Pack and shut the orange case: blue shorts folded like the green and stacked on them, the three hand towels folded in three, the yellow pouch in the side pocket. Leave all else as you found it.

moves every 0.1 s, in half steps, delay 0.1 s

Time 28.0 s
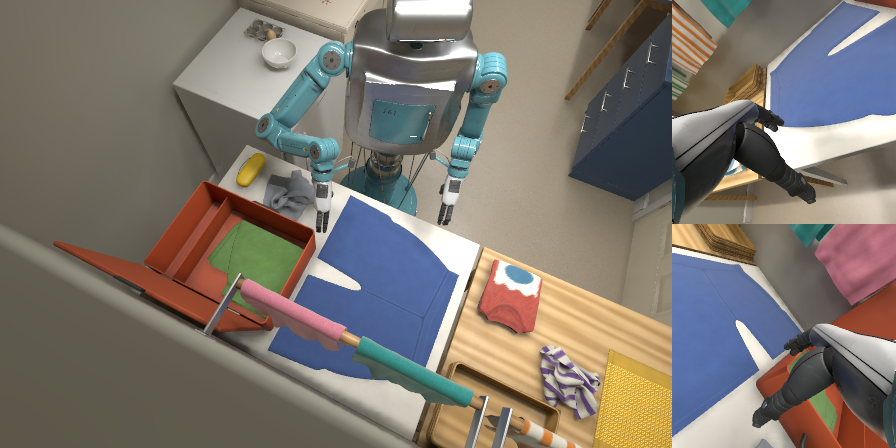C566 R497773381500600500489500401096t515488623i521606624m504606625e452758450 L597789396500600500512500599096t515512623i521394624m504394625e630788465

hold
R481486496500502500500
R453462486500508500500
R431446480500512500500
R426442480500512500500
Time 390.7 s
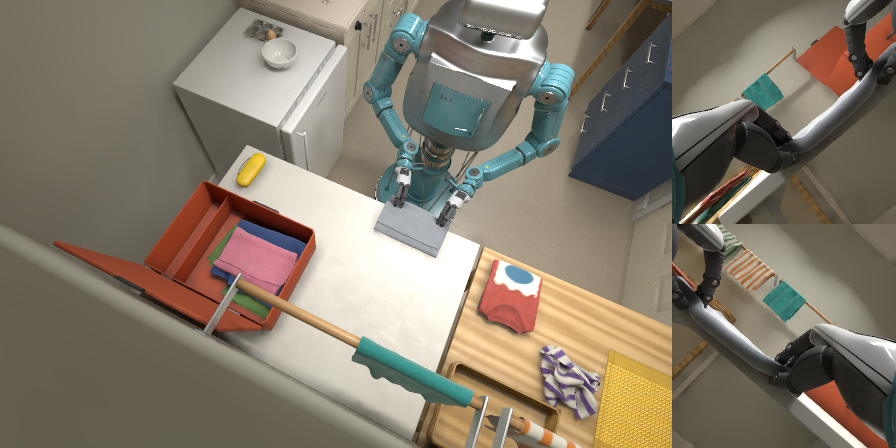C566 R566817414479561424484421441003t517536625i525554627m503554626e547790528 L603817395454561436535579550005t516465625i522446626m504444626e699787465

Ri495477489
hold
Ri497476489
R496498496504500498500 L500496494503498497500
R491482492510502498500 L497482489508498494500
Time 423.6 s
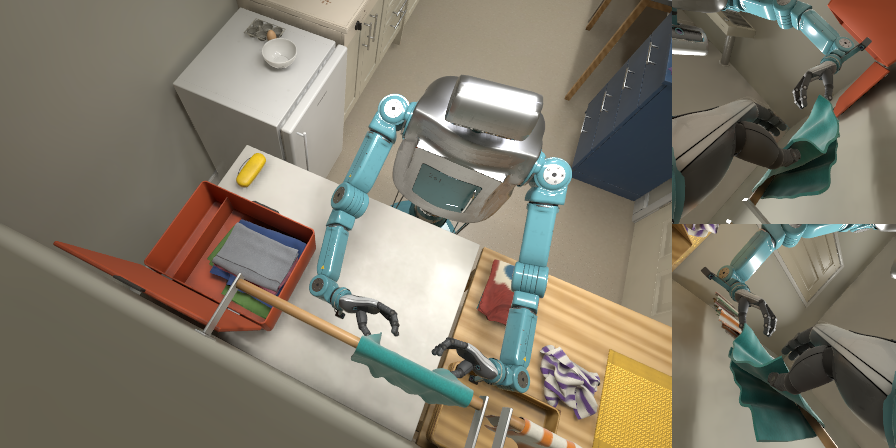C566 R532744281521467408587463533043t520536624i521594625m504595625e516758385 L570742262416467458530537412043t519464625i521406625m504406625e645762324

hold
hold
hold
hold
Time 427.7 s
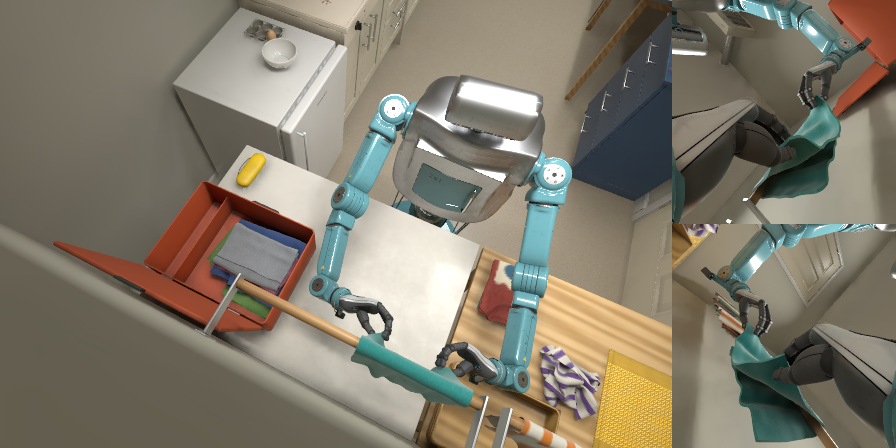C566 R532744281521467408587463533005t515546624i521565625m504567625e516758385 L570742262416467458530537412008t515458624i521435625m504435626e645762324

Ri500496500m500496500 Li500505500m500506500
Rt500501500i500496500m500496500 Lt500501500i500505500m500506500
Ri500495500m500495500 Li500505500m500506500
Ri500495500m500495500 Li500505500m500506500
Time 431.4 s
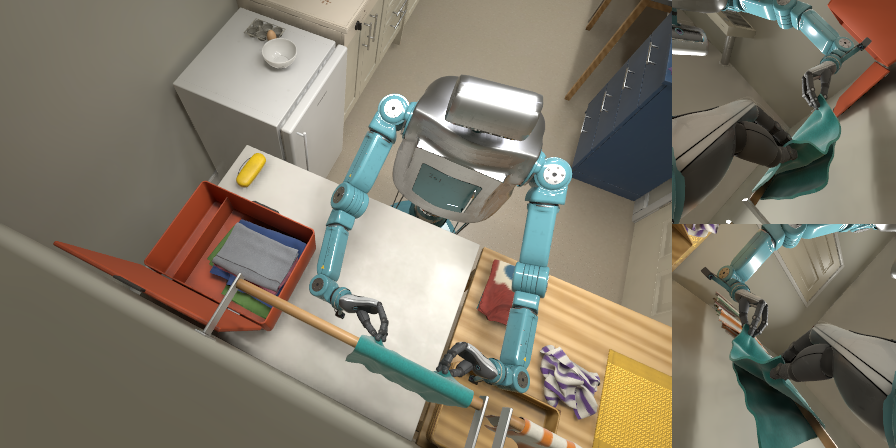C566 R532744281521467408587463533000t520545625i521558626m505550625e516758385 L570742262416467458530537412000t516461625i522449626m503450625e646761324

Le517486491
Le517486491
L500500500e514486491
Le514484491
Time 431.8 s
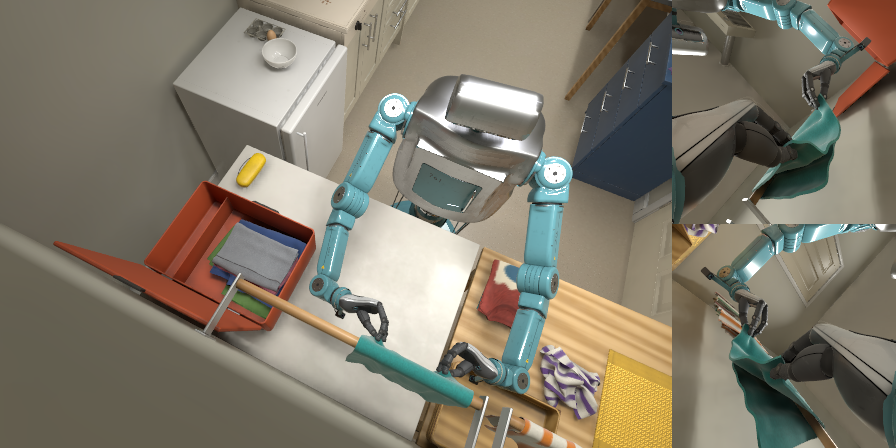C566 R532744281521467408587463533000t520545625i521558626m505550625e516758385 L570742262416467458530537412000t516461625i522449626m503450625e650758322

Le512484490
Le511482491
Le508480491
Le505480491
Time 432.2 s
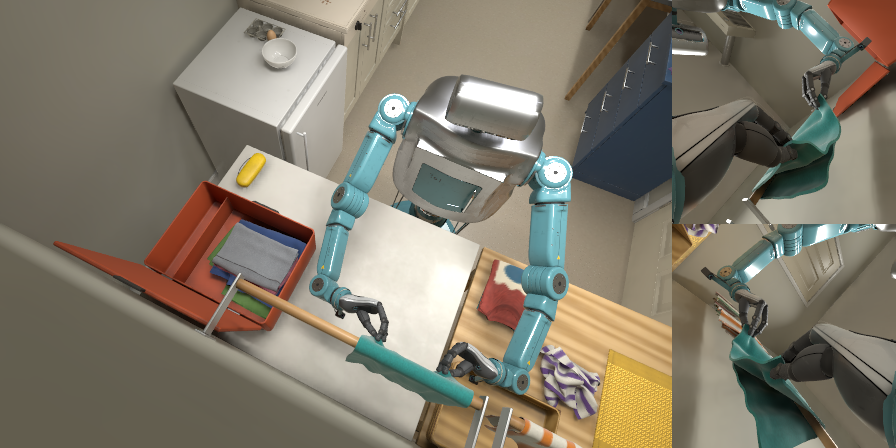C566 R532744281521467408587463533000t520545625i521558626m505550625e516758385 L570742262416467458529537412000t516461625i522449626m503450625e652754320

Le505482491
Le504480493
R500498503503500497500 L500496503503500500500
R503488511511502491500 L506488511513500498500
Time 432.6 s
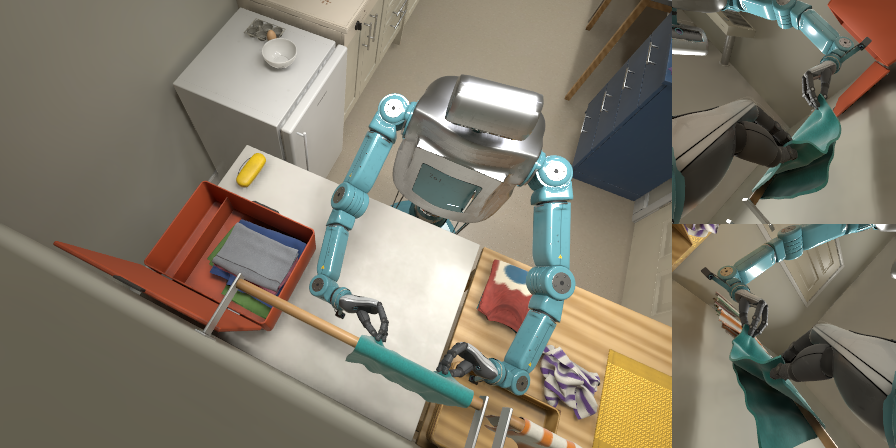C566 R532744281520467408587462533000t520545625i521558626m505550625e516758385 L570742262416467457530538412000t516461625i522449626m503450625e654750319

R506480522518502487500 L511482521521498495500e582494500
R509476528521502487500 L512478528525498493500
R509476528522502485500 L511480527527498492500
R507478525521502484500 L511480524527498492500
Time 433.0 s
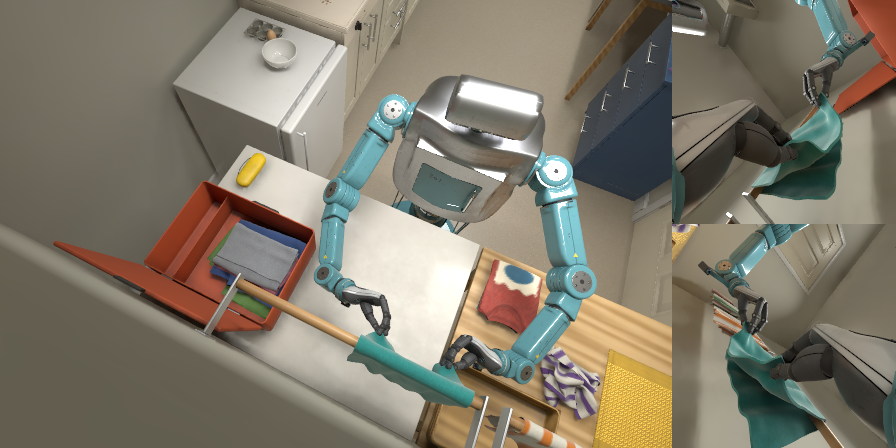C566 R533740285516479403583450524000t520545625i521558626m505550625e508767396 L572739266415478451533551420000t516461625i522449626m503451625e670749320

R507476525521502484500 L511480524525498493500
R508476527519502485500 L512478525525498493500
R508476527519502485500 L512478525525498493500
R507478525521502484500 L511478524525498493500
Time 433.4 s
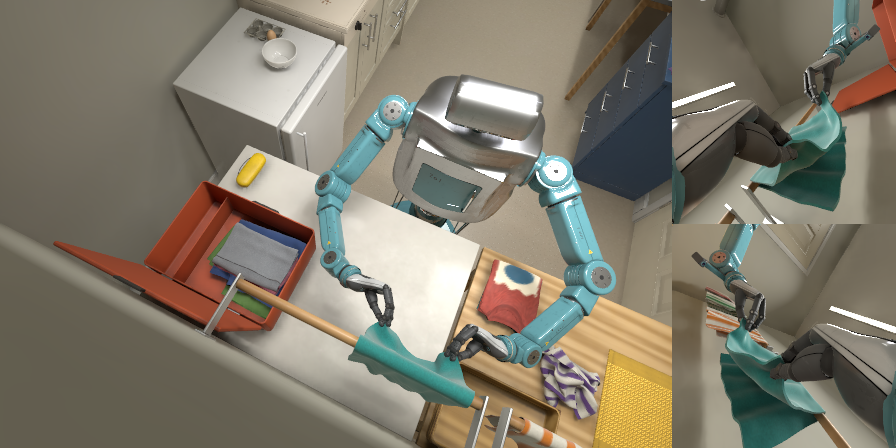C566 R534736291512492401577438514000t520545625i521558626m505549625e501768403 L575735271416492447537563432000t516461625i522449626m503451625e681746322

R508476524521502484500 L509478522524500495500
R508476524521502484500 L511478524524500495500
R507476525519502485500 L511478524525498493500
R507476525521502487500 L511478524524498492500
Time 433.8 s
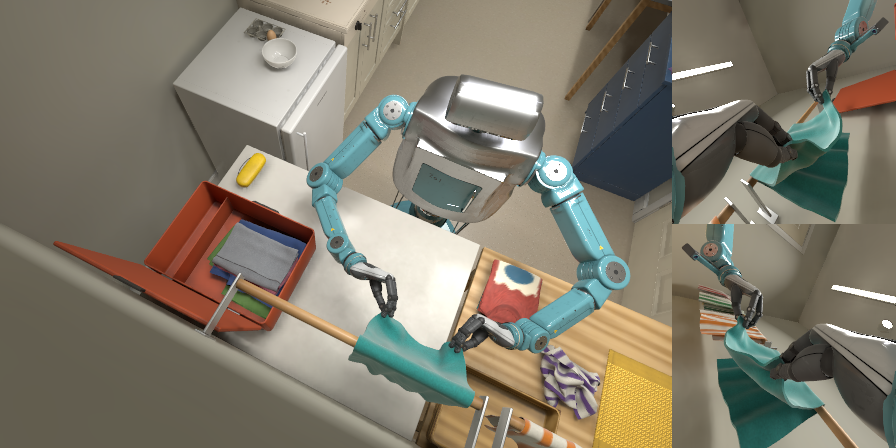C566 R536731296511506401569428503000t520545625i521558626m505549625e494764408 L577731276416506446541572444000t516461625i522450626m503451625e688744324

R505476524522502485500 L509478522525498493500
R506476522522502485500 L509480522525498493500
R508476524521500484500 L511478524525498493500
R508474527521502484500 L512474525525498493500
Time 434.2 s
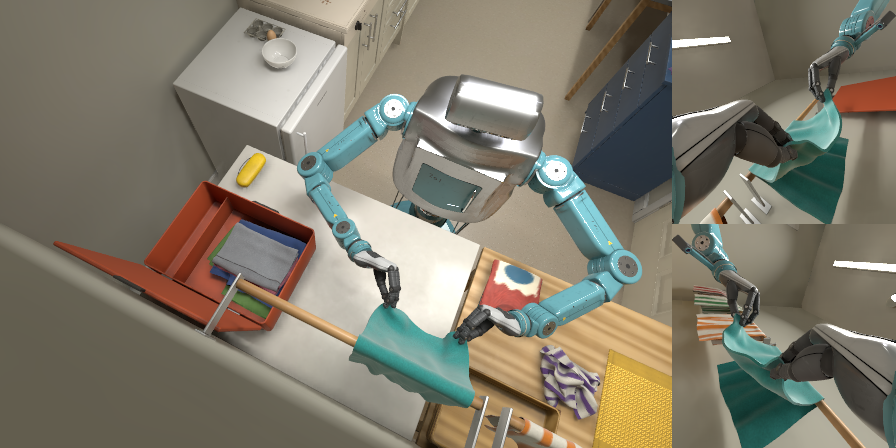C566 R537727301511520403561422490000t520545625i521558626m505549625e487755412 L579727281418520447546579459000t516461625i522450626m503451624e694740326

R508472529522502485500 L512472525525498493500
R508470529521502487500 L511472527525498493500
R508470527521502487500 L512470528525498493500
R508472527522502485500 L512470528525498493500
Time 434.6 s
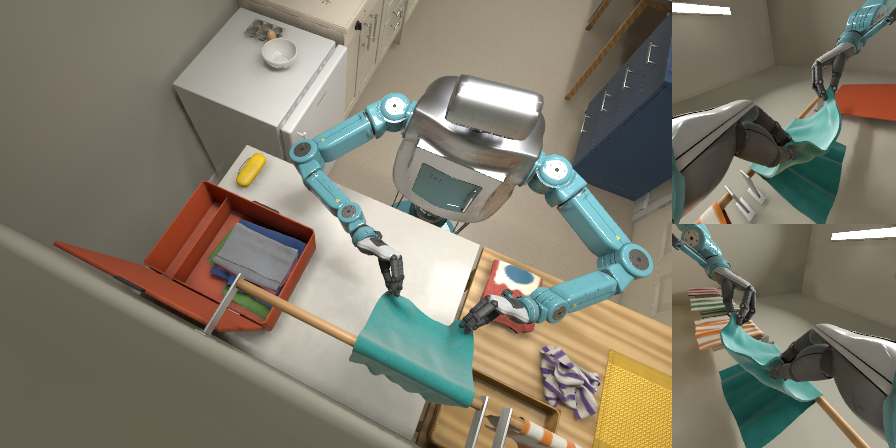C566 R539722307512534407552418477000t520545625i521559626m505549625e482743415 L582722286420533450550582474000t516461625i522450626m503451624e698736329

R509472528522502485500 L514472526525498493500
R508472529521502484500 L512474525525498493500
R509470528521502484500 L512472525525498493500
R507470528522502485500 L512472525527498492500e512470508
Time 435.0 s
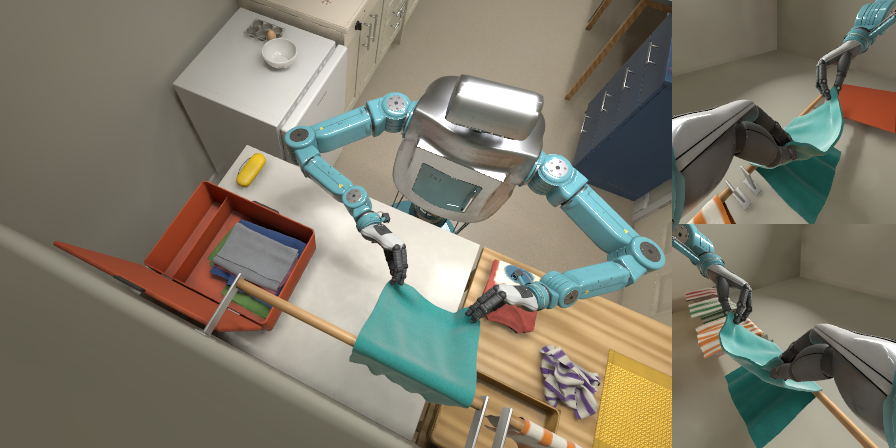C566 R541716313515546412542417464000t520545625i521559626m505549625e479731418 L584717292423546456555583490000t516461625i522450626m503451624e702729331

R508472527522502485500 L511472527527498492500e512474508
R507472528522502485500e498442517 L511472527525498493500
R509472528522502485500e501442517 L511470527524498492500
R509472528522502485500e502444518 L512472525525498493500
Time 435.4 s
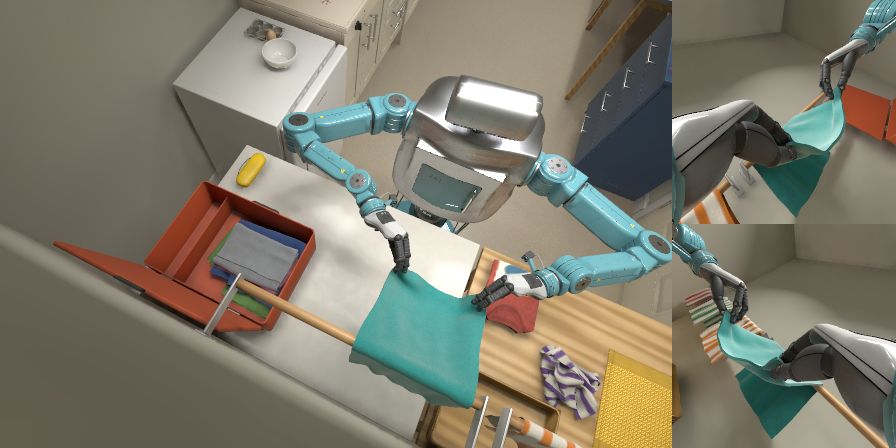C566 R543711319519557420533420450000t520545625i521559626m505549625e478719422 L587711297426557465559580507000t516461625i522450626m503451624e704725332

R507472528522504485500 L512470525525498493500
R507472528522504485500 L512472525525498493500
R506476522518502487500 L509476522522498494500
R505486513510500493500 L505488513
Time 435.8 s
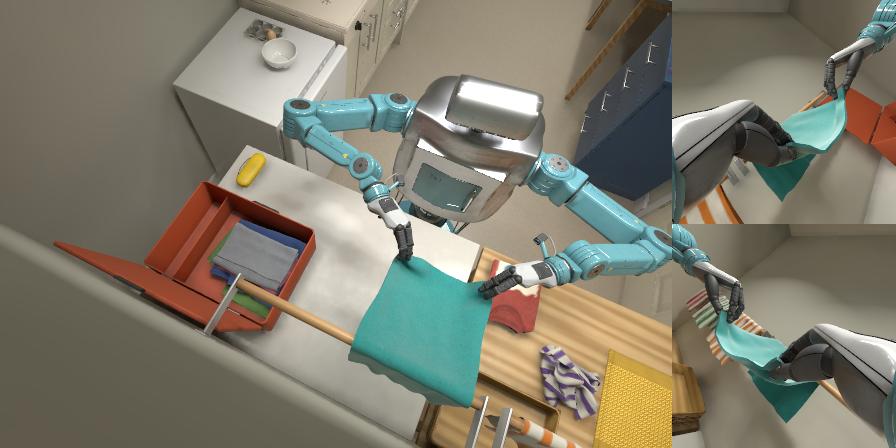C566 R544706325524566429523425438000t520545625i521559626m505549625e479710425 L590706303430566474563575521000t516460625i522450626m503451624e704721333

L502496504
hold
hold
hold
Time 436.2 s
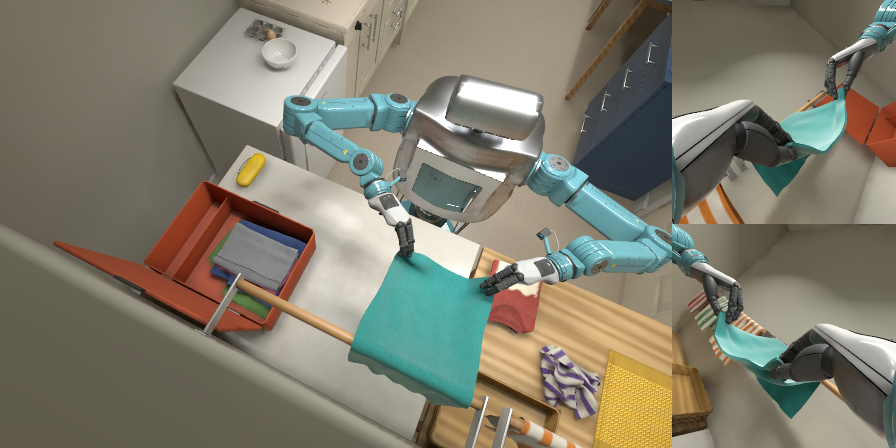C566 R544705325525567430523426437000t520545625i521559626m505549625e479710426 L590706303430567475563574522000t516460625i522450626m503451624e704721333

R500496500 L500498500
R501484501e500520486 L501484501e491510495
R503466503e502532474 L500466503e481510488
R500454503e508528471 L501454501e478504488
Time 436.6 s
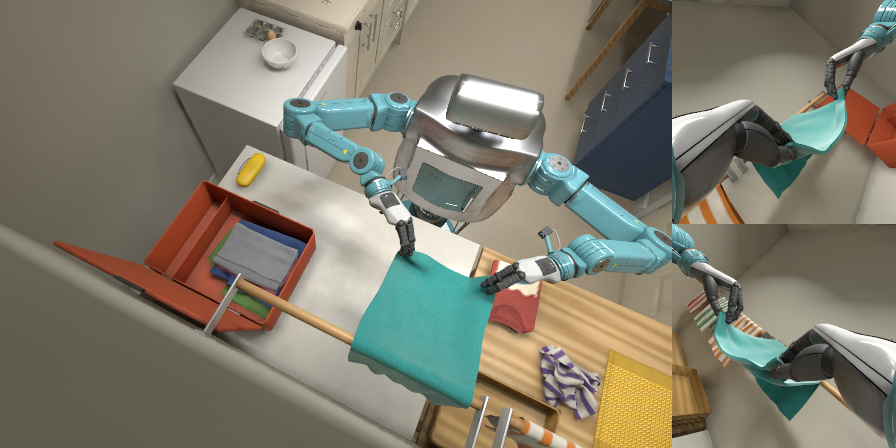C566 R545702325525567430523426437000t520545625i521559626m505549625e479713423 L590702304430567475563574522000t516460625i522450626m503451624e702722331

R499452501e512518473 L501452501e476496491
R499462499e516520474 L500462497e476500491
R498478496e517528473 L497478494e474512492
R497494494e513532477 L498494496e479518494
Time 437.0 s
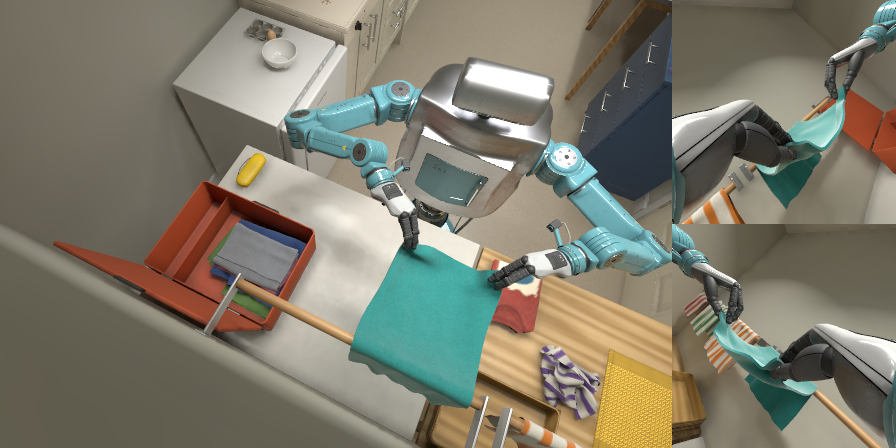C566 R545694325525567430523426437000t520545625i521559626m505549625e482717418 L590694304430567475563574522000t516460625i522450626m503451624e697722330

hold
hold
hold
hold
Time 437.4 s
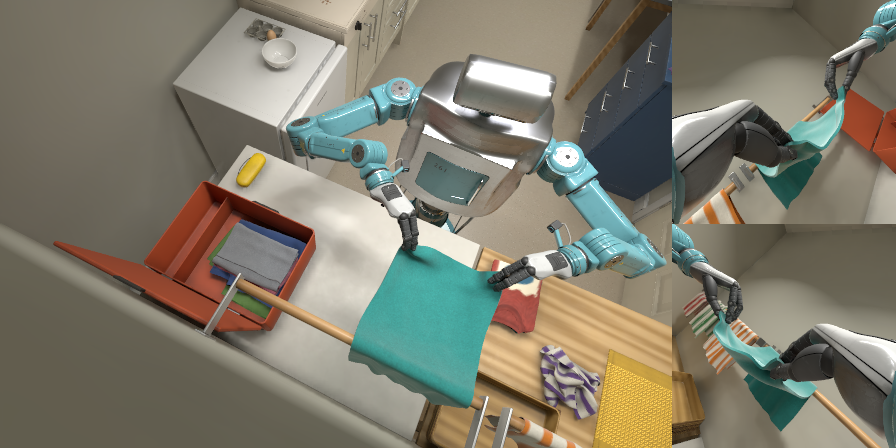C566 R544694325525567430523426437000t520545625i521559626m505549625e483720416 L590694303430567475563574522000t516460625i522450626m503451624e696724329

L500500500
hold
B499499500
B493499500
B483498501
B470497502
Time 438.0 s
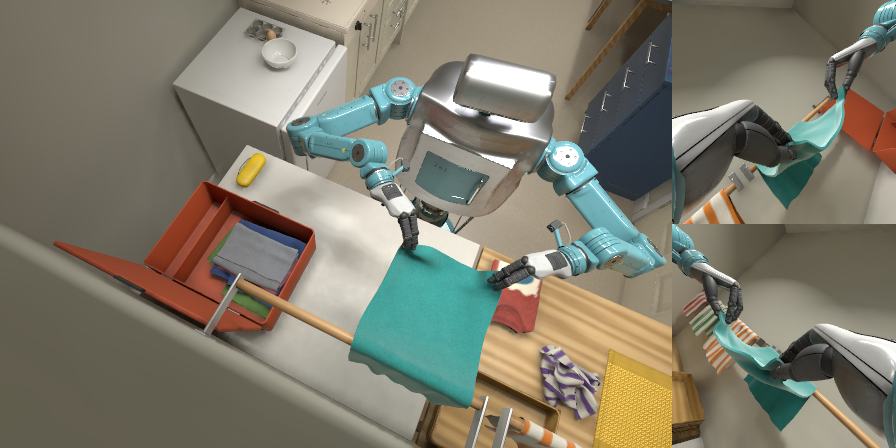C566 R545694326525567430523426437000t520545625i521559626m505549625e484720419 L590694305430567475563574522000t516460625i522450626m503451624e697724332

B458496502
B448496502
B442495503
B438494504
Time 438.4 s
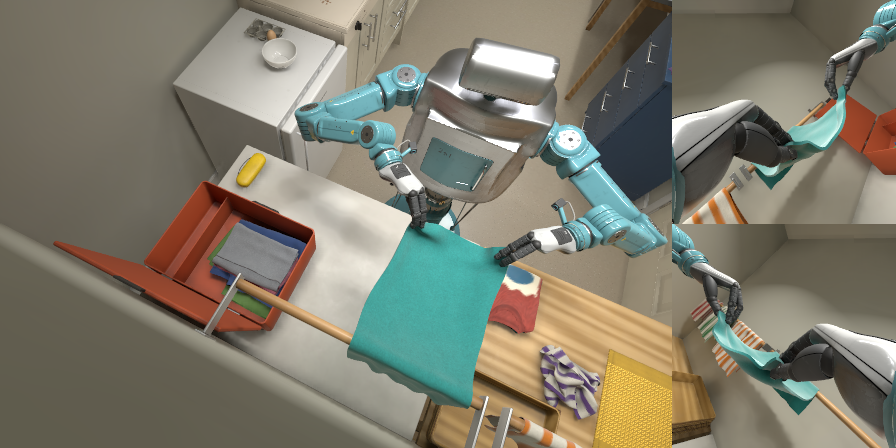C566 R553694344526567430523426437000t520545625i521559626m505549625e492720438 L598694323430567475563574523000t516460625i522450626m503451624e706724353

B436494503
B438494503
B442494503
B448495503
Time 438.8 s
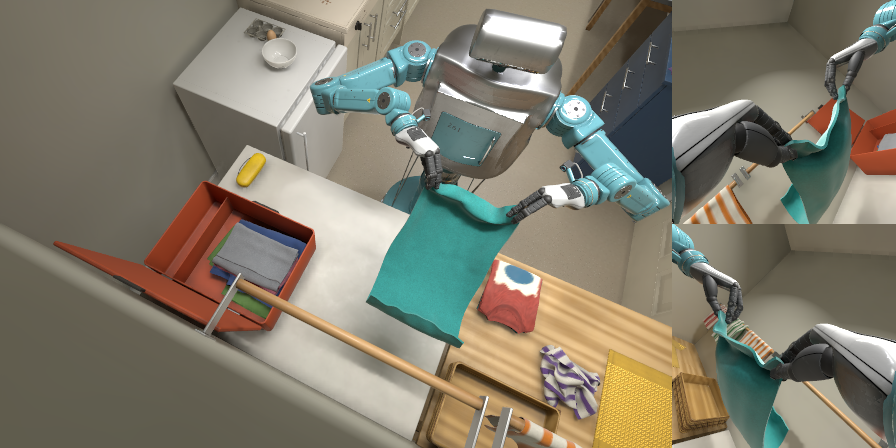C566 R564694370526567430524426438000t520545625i521559626m505549625e501720462 L610694349430567474563575523000t516460625i522450626m503452624e716724379

B457496502
B468497502
R498502496 B480498501
B492499500
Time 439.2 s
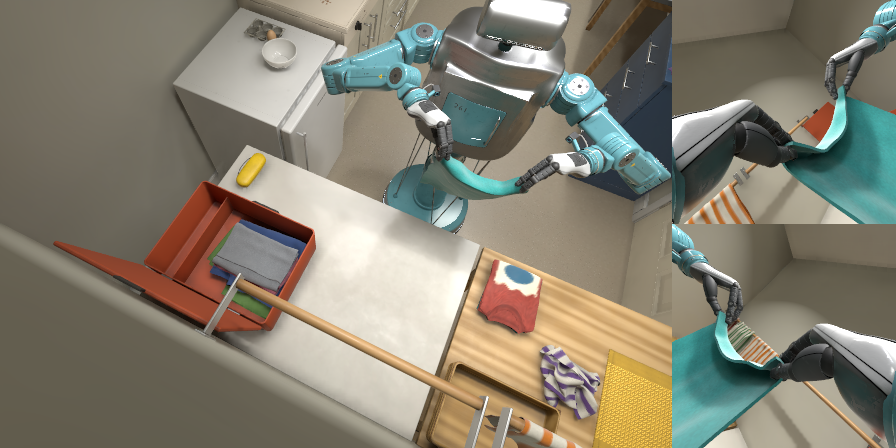C566 R571694386527567430524426438000t520545625i521559626m505549625e507720476 L617694365430567473562575523000t516460625i522450626m503451624e722724394

hold
hold
hold
hold
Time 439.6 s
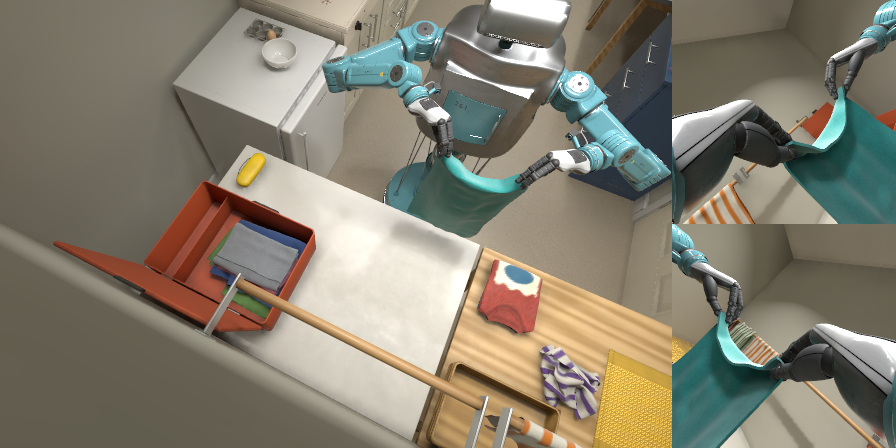C566 R571694386527567431524426438000t520545625i521559626m505549625e507720476 L616694365431567473563574524000t516460625i522450626m503451624e722724394

hold
hold
hold
hold
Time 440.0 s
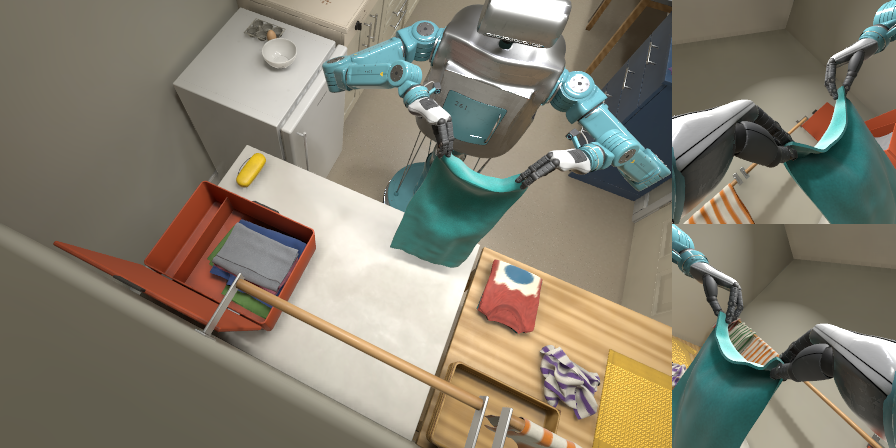C566 R571694386527567431524426438000t520545625i521559626m505549625e507720476 L617694365430567473562574524000t516460625i522450626m503451624e722724394

hold
hold
hold
hold
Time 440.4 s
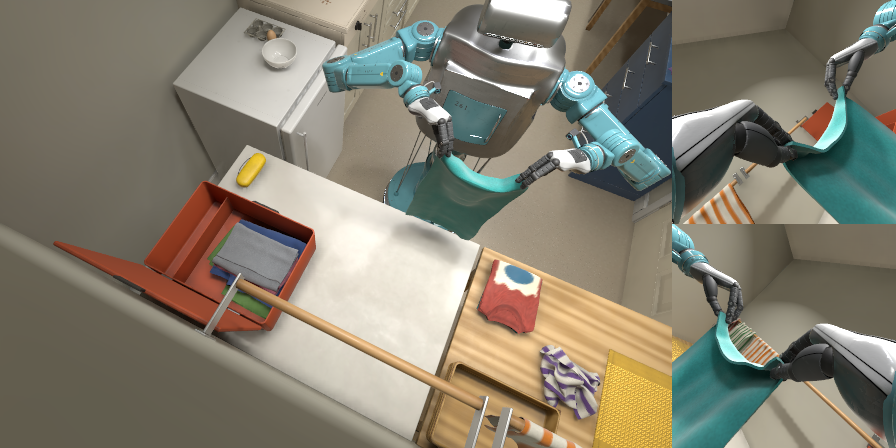C566 R571694386527567431524426438000t520545625i521559626m505549625e507720476 L617694366430567473562574524000t516460625i522450626m503451624e722724394

hold
hold
hold
hold
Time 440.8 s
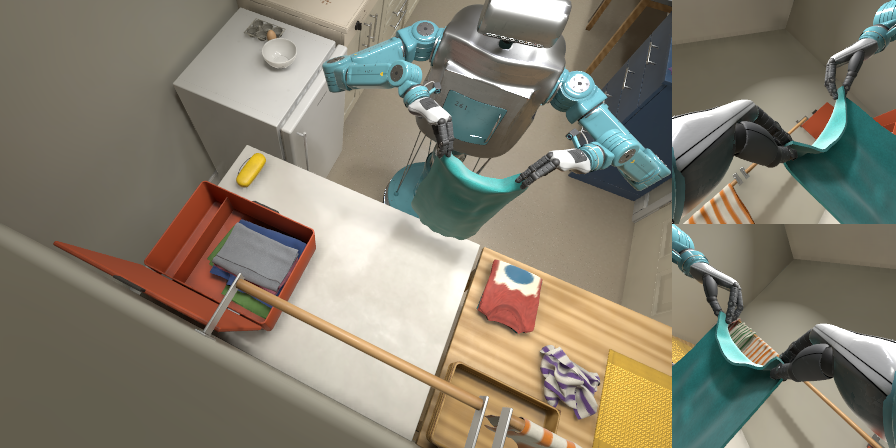C566 R571694386527567431524426438000t520545625i521559626m505549625e507720476 L617694366430567473562574524000t516460625i522450626m503451624e722724394

hold
hold
hold
hold
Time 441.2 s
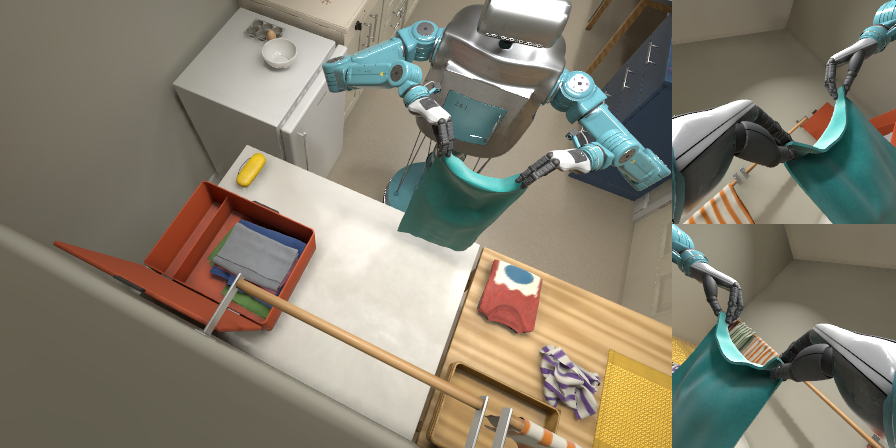C566 R571694386527567431524426438000t520545625i521559626m505549625e507720476 L617694366430567473562574524000t516460625i522450626m503451624e722724394

hold
hold
hold
hold
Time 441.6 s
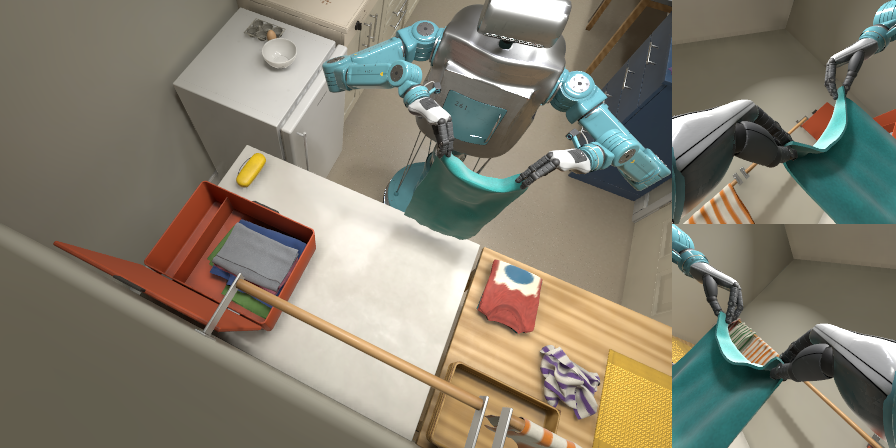C566 R571694386527567431524426438000t520545625i521559626m505549625e507720476 L617694366430567473562574524000t516460625i522450626m503451624e722724394

hold
hold
hold
hold
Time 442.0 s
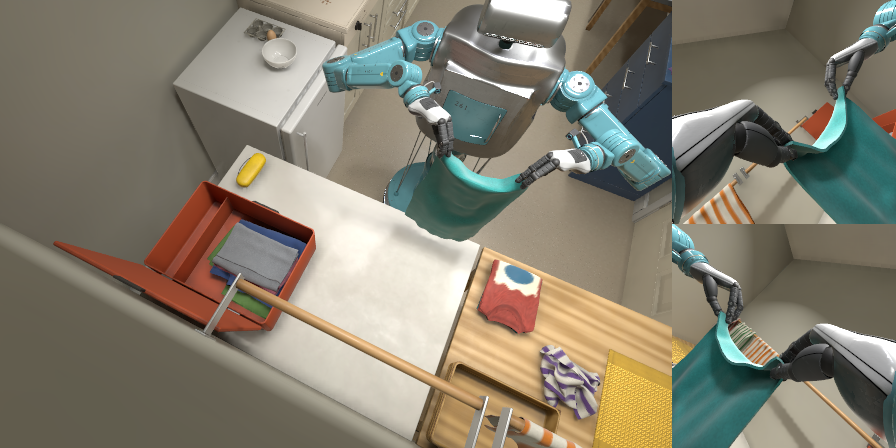C566 R571694386527567431524426438000t520545625i521559626m505549625e507720476 L617694366430567473562574524000t516460625i522450626m503451624e722724394

hold
hold
hold
hold
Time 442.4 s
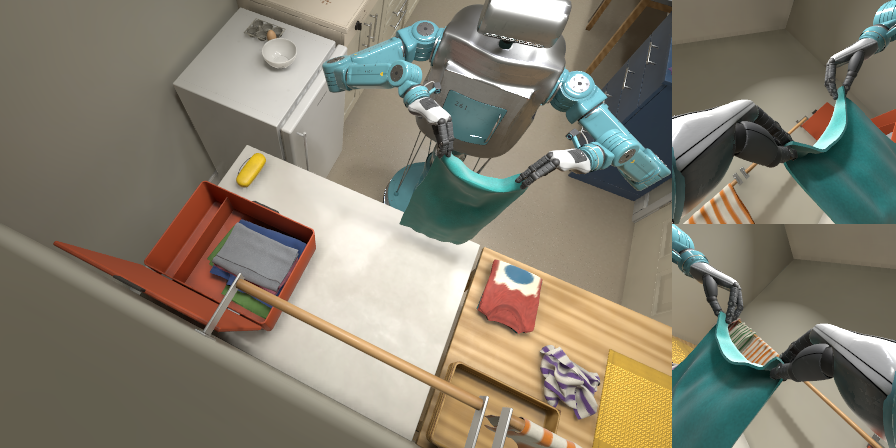C566 R571694386527567431524426438000t520545625i521559626m505549625e507720476 L617694366430567473562574524000t516460625i522450626m503451624e722724394

hold
hold
hold
hold
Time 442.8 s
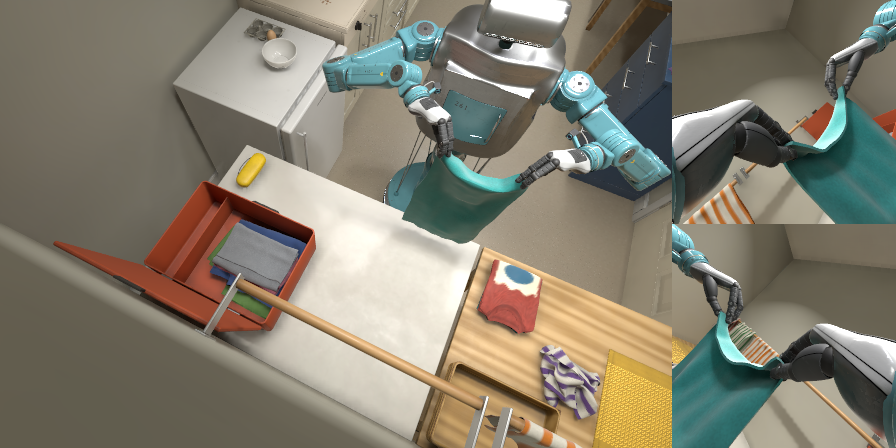C566 R571694386527567431524426438000t520545625i521559626m505549625e507720476 L617694366430567473562574524000t516460625i522450626m503451624e722724394

hold
hold
hold
hold
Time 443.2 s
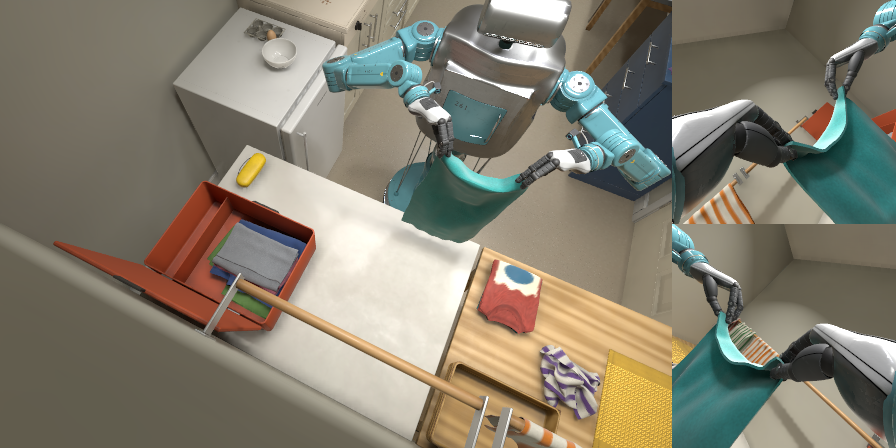C566 R571694386527567431524426438000t520545625i521559626m505549625e507720476 L617694366430567473562574524000t516460625i522450626m503451624e722724394

hold
hold
hold
hold
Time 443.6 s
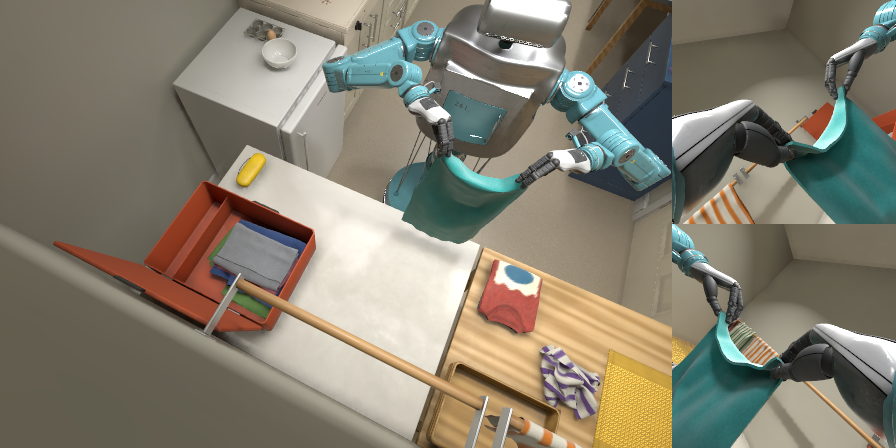C566 R571694386527567431524426438000t520545625i521559626m505549625e507720476 L617694366430567473562574524000t516460625i522450626m503451624e722724394

hold
hold
hold
hold
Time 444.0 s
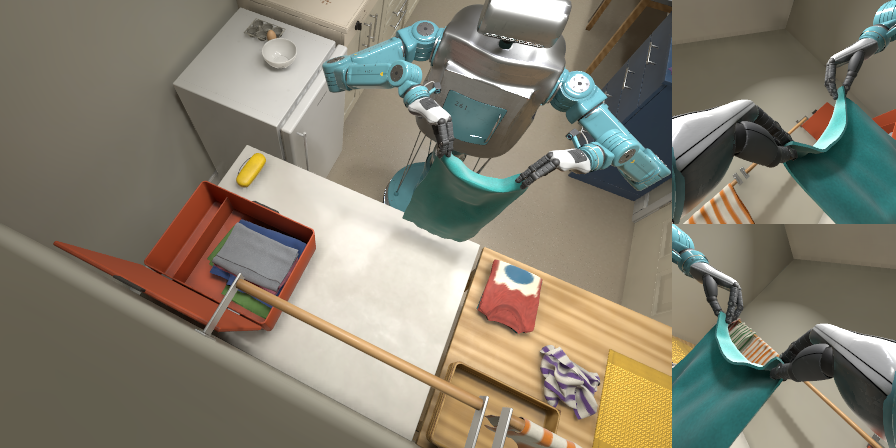C566 R571694386527567431524426438000t520545625i521559626m505549625e507720476 L617694366430567473562574524000t516460625i522450626m503451624e722724394

hold
hold
hold
hold
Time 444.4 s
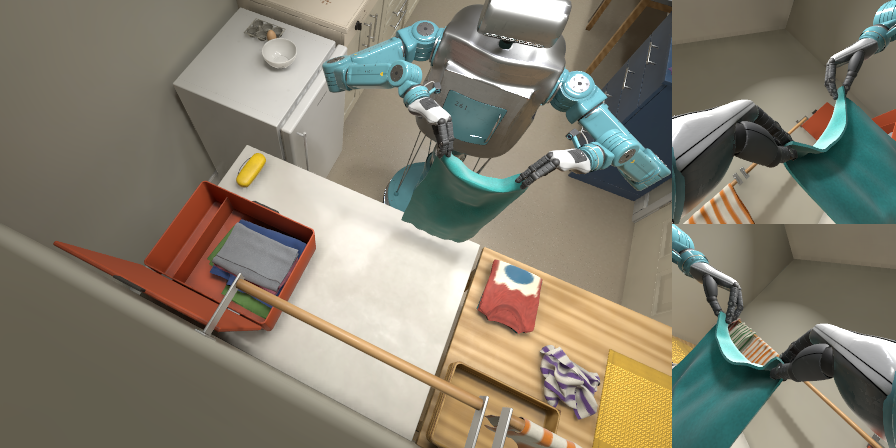C566 R571694386527567431524426438000t520545625i521559626m505549625e507720476 L617694366430567473562574524000t516460625i522450626m503451624e722724394

hold
hold
hold
hold
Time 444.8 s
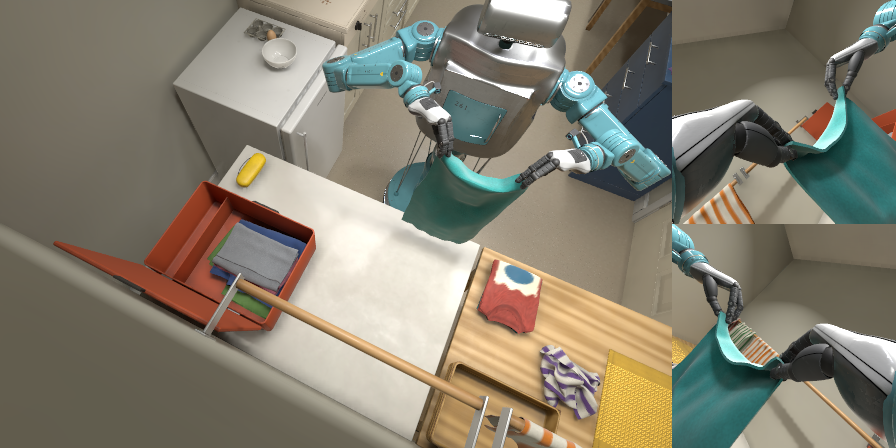C566 R571694386527567431524426438000t520545625i521559626m505549625e507720476 L617694366430567473562574524000t516460625i522450626m503451624e722724394

hold
hold
hold
R496502516501498501500 L500500511501504499500
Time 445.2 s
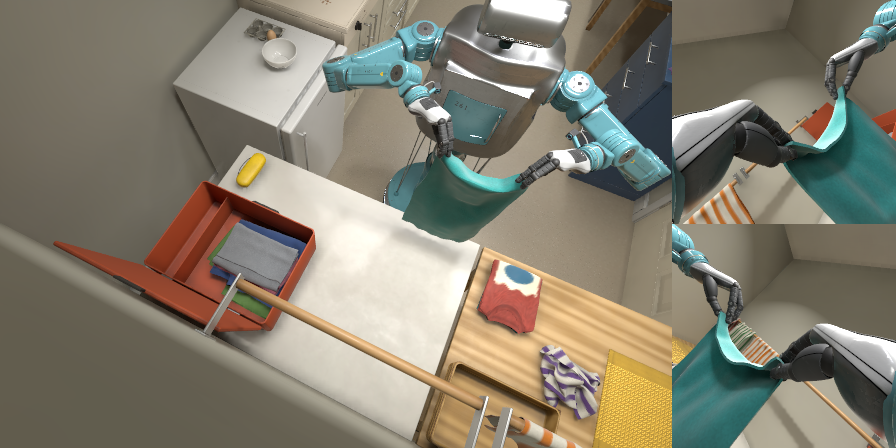C566 R571694386527567431524426438000t520545625i521559626m505549625e507720476 L617694366430567473562574524000t516460625i522450626m503451624e722724394

R494502530501496501500 L501502525501506499500
R491502538503494500500 L503502532500508497500
R493502540503494500500 L503502532500508497500
R493502537503496500500 L502502530501508496500
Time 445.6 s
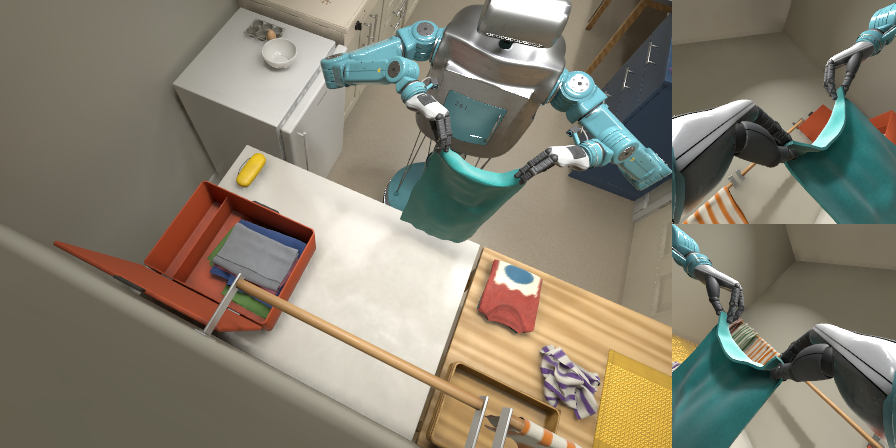C566 R570694392528568432527427437000t520545625i521559626m505549625e504720482 L617694371430568477564573521000t516460625i522450626m503452624e723723395

R493502537504496501500 L500502530501508496500
R493502537504494501500 L500500530500508497500
R493500537503494503500 L501502531501508499500
R493502537501494501500 L501502531503508497500
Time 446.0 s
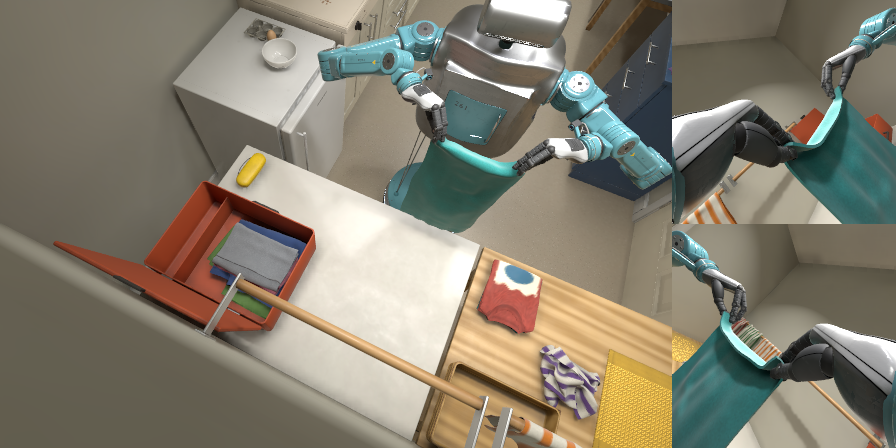C566 R568695400530570435529428437000t520545625i521559626m505549625e502719489 L617695377431569481567572518000t516460625i522450626m503452624e724723395

R493502537503494500500 L502502530503508497500
R494506533504496501500 L501504528501508496500
R497510530504496501500 L501510528
R499512527504496501500 L499512527500504497500
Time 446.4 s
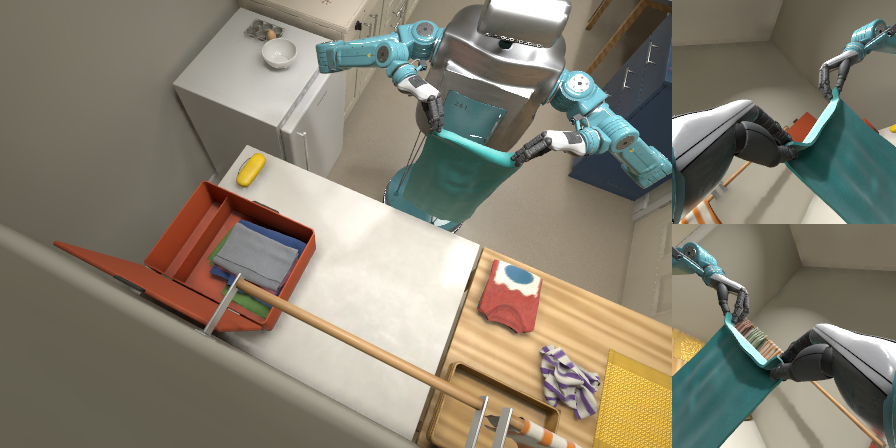C566 R567696407532571437532430437000t520545625i521559626m505549625e500719495 L617696383431571486570570515000t516460625i522450626m503452624e725723395

R499512527503496503500 L499512527500504497500
R499512527501496501500 L499510527501504496500
R499512527503496500500 L499510527501504496500
R498510528504496501500 L499512527500504497500
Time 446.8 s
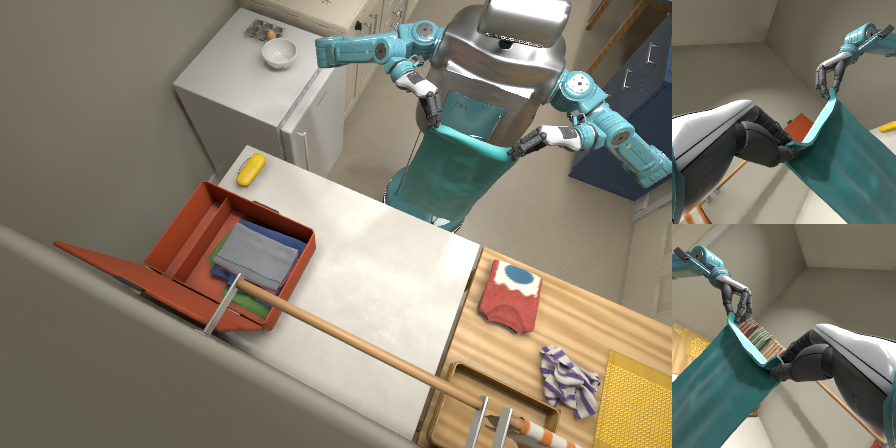C566 R567699413533572439534431437000t520545625i521559626m505549625e499720501 L617698389433573488572569513000t516460625i522450626m503452624e726723396

R498510528503496503500 L499512527500504497500
R499512527503496503500 L501512528501504499500
R501514525503496500500 L501512525500504497500
R501524517 L502524516
